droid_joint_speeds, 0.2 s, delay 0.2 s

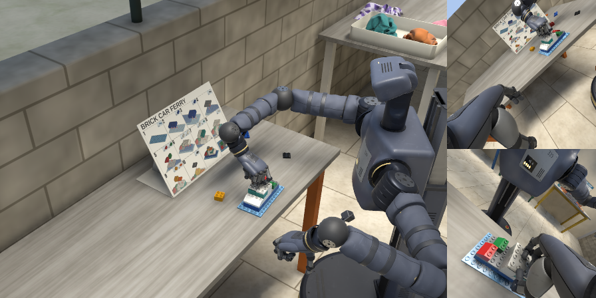R joints 90 18 -91 75 129 -94 -96, 469 -24 71, -3 0 -100, -90 44 2, 12, tips 18 28 107, 18 64 108, 6 45 63, -10 42 56, -22 42 51. L joints 110 106 -87 119 112 -78 -25, 356 420 162, 0 0 -100, -77 64 0, 77, tips 15 -1 124, 24 -93 125, 6 -92 125, -10 -41 66, -21 -40 60. Torso joints 506. Base. Camera 472 1349 1177, 7 -82 -57, -100 -9 0

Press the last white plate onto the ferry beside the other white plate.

[0.01, -0.05, 0.04, -0.05, -0.01, 0.02, -0.01, 0.82, 0.000, 0.000, 0.000, 0.000, 0.000, 0.000, 0.000, -0.010, 0.030, 0.003, -0.004, 0.017, 0.001, -0.011, 0.017, 0.00, 0.00, 0.00, 0.00, 0.00, 0.00, 0.00, 0.20, 0.000, 0.000, 0.000, 0.000, 0.000, 0.000, 0.000, 0.000, 0.000, 0.000, 0.000, 0.000, 0.000, 0.000, 0.000, 0.000, 0.000, 0.000, 0.00]
